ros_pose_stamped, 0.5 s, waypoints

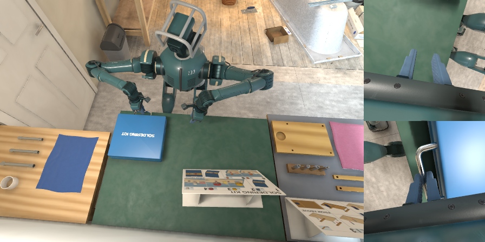R 313 -221 897, 9 17 -98, 99 6 10, 10. L 381 96 1005, 2 -26 -96, -100 -5 -1, 30. Base. Camera 848 110 1899, -44 -7 -89, -13 99 -1
right_pose: {position: {x: 0.3129, y: -0.2214, z: 0.8972}, orientation: {x: -0.679, y: -0.727, z: -0.095, w: 0.027}}
right_gripper: {position: 0.0099}
left_pose: {position: {x: 0.3812, y: 0.0961, z: 1.0047}, orientation: {x: 0.717, y: -0.685, z: 0.101, w: 0.089}}
left_gripper: {position: 0.0301}
base: {forward: 0.0000, left: 0.0000, turn_left: 0.000}

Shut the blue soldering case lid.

right_pose: {position: {x: 0.3103, y: -0.2209, z: 0.8983}, orientation: {x: -0.683, y: -0.724, z: -0.094, w: 0.030}}
right_gripper: {position: 0.0239}
left_pose: {position: {x: 0.3807, y: 0.0962, z: 1.0050}, orientation: {x: 0.717, y: -0.685, z: 0.101, w: 0.089}}
base: {forward: -0.0001, left: 0.0000, turn_left: 0.000}
